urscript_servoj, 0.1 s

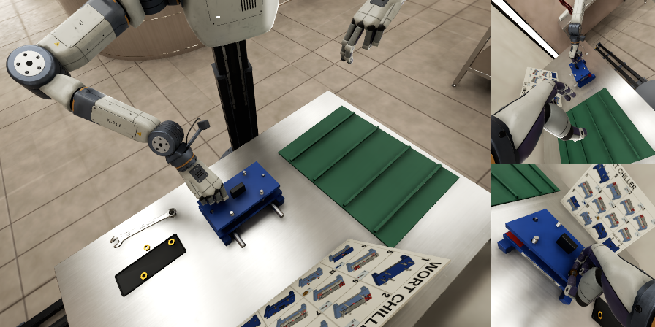R joints 74 60 -106 110 44 -34 43, 509 -216 86, -1 0 -100, 86 50 -1, 5, tips 18 32 106, 18 60 107, 7 44 72, -10 40 64, -21 39 58. L joints 107 83 -95 129 114 -64 -25, 388 243 347, 0 0 -100, -37 93 0, 70, tips 15 -5 125, 24 -89 125, 6 -89 125, -10 -40 66, -22 -40 59. Torso joints 838. Base. Camera 898 -171 745, -57 9 -82, 29 95 -10
servoj([1.2868, 1.0406, -1.8459, 1.9155, 0.7732, -0.5993, 0.7543]) # right
rq_move(242) # right
set_thumb([0.018, 0.032, 0.106]) # right
set_index([0.018, 0.060, 0.107]) # right
set_middle([0.007, 0.044, 0.072]) # right
set_ring([-0.010, 0.040, 0.064]) # right
set_little([-0.021, 0.039, 0.058]) # right
servoj([1.8608, 1.4481, -1.6524, 2.2431, 1.9840, -1.1123, -0.4311]) # left
rq_move(70) # left
set_thumb([0.015, -0.005, 0.125]) # left
set_index([0.024, -0.089, 0.125]) # left
set_middle([0.006, -0.089, 0.125]) # left
set_ring([-0.010, -0.040, 0.066]) # left
set_little([-0.022, -0.040, 0.059]) # left
set_torso([0.838])
set_base([0.000, 0.000, 0.0000])

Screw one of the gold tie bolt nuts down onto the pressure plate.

servoj([1.1292, 1.0007, -1.6820, 1.9983, 0.4800, -0.9550, 1.2848]) # right
rq_move(255) # right
set_thumb([0.018, 0.044, 0.100]) # right
set_index([0.020, 0.047, 0.101]) # right
set_middle([0.007, 0.044, 0.069]) # right
set_ring([-0.010, 0.040, 0.061]) # right
set_little([-0.021, 0.039, 0.056]) # right
servoj([1.8603, 1.4486, -1.6529, 2.2426, 1.9840, -1.1122, -0.4325]) # left
rq_move(68) # left
set_index([0.024, -0.090, 0.125]) # left
set_middle([0.006, -0.090, 0.125]) # left
set_base([0.000, 0.000, 0.0001])
